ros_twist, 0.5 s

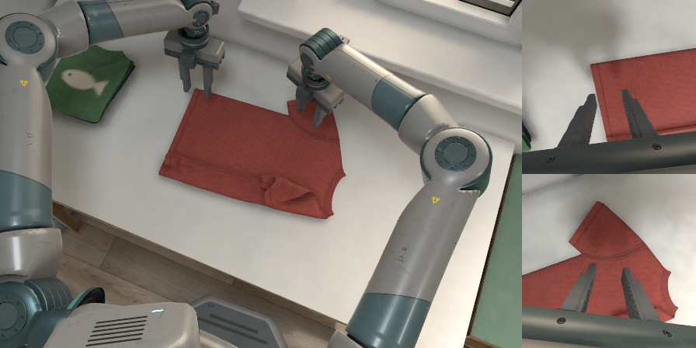R 688 -49 99, 0 0 -100, -46 -89 0, 43. L 674 236 82, -17 0 -98, 1 -100 0, 43. Base. Camera 125 -116 1163, 34 11 -94, 33 -95 0

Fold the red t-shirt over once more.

right_twist: {linear: {x: 0.019, y: 0.001, z: -0.021}, angular: {x: 0.00, y: -0.01, z: -0.69}}
right_gripper: {position: 0.037}
left_twist: {linear: {x: 0.029, y: 0.001, z: -0.034}, angular: {x: 0.02, y: -0.13, z: 0.01}}
left_gripper: {position: 0.036}
cmd_vel: {linear: {x: 0.000, y: 0.000}, angular: {z: 0.000}}
